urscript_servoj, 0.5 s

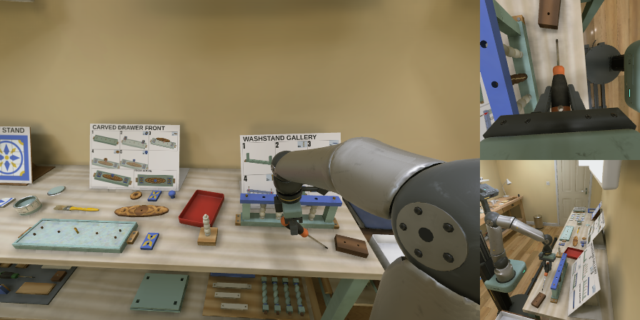R joints 23 7 33 116 -18 62 111, 437 5 99, -1 -21 -98, -100 5 0, 32. Torso joints 409. Camera 22 154 583, 86 3 -52, 4 -100 0
servoj([0.4056, 0.1199, 0.5736, 2.0189, -0.3080, 1.0879, 1.9430])
rq_move(182)
set_torso([0.409])

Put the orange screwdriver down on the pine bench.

servoj([0.4228, 0.2158, 0.5722, 2.1125, -0.1722, 0.8582, 1.8771])
rq_move(189)
